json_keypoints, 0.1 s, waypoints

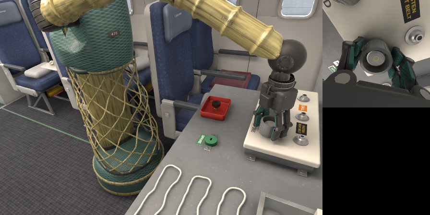R 959 97 88, 0 0 -100, 95 -30 0, 63. Camera 1182 -465 553, -68 48 -56, 62 78 -10
{"arm": {"points": [958.7, 97.5, 207.7, 919.4, 109.6, 87.6, 998.5, 84.8, 87.8]}}

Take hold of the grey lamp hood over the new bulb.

{"arm": {"points": [959.0, 98.4, 209.7, 916.0, 105.3, 89.4, 1003.9, 91.2, 90.1]}}
